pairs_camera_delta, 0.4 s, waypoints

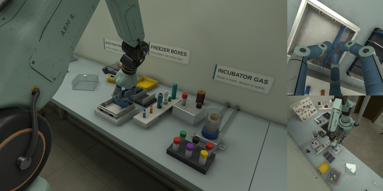R -100 13 827, -28 74 62, 62 -35 70, 16, tips 0 -16 146, 13 8 146, -14 8 147. Base. Camera 469, 4 -88 -47

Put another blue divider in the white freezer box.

position x=+13 y=-37 z=+5 rotation rx=-2.4 ry=+16.3 rz=+5.5 grip=-1 thumb thumb_x=+0 thumb_y=+0 thumb_z=+0 index index_x=-1 index_y=-1 index_z=+0 middle middle_x=+0 middle_y=+0 middle_z=+0
